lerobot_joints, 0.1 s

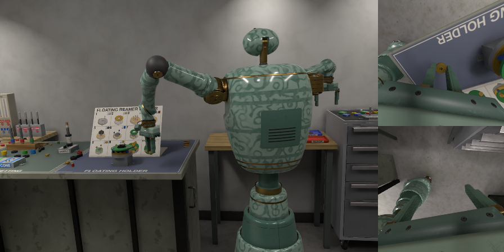R joints 92 -13 75 117 38 132 28, 320 -478 224, 0 0 -100, 0 -100 0, 110. L joints 50 130 -89 125 109 -54 -45, 127 553 89, 0 1 -100, 79 61 0, 24. Torso joints 383. Base. Camera -1421 539 511, 97 -12 -20, -13 -99 -6
{"right_j1.pos": 91.8, "right_j2.pos": -12.8, "right_j3.pos": 74.7, "right_j4.pos": 117.3, "right_j5.pos": 38.0, "right_j6.pos": 131.5, "right_j7.pos": 27.5, "right_grip.pos": 100, "left_j1.pos": 50.2, "left_j2.pos": 130.3, "left_j3.pos": -89.3, "left_j4.pos": 125.4, "left_j5.pos": 108.8, "left_j6.pos": -53.8, "left_j7.pos": -44.6, "left_grip.pos": 22, "t1.pos": 383.0, "forward.pos": 0.0, "left.pos": 0.0, "turn_left.pos": 0.0}

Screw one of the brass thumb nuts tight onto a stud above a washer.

{"right_j1.pos": 91.9, "right_j2.pos": -12.8, "right_j3.pos": 74.8, "right_j4.pos": 117.2, "right_j5.pos": 38.0, "right_j6.pos": 131.5, "right_j7.pos": 27.5, "right_grip.pos": 100, "left_j1.pos": 47.6, "left_j2.pos": 129.3, "left_j3.pos": -83.1, "left_j4.pos": 121.1, "left_j5.pos": 116.5, "left_j6.pos": -57.4, "left_j7.pos": -38.3, "left_grip.pos": 0, "t1.pos": 383.0, "forward.pos": -0.1, "left.pos": 0.1, "turn_left.pos": 0.0}
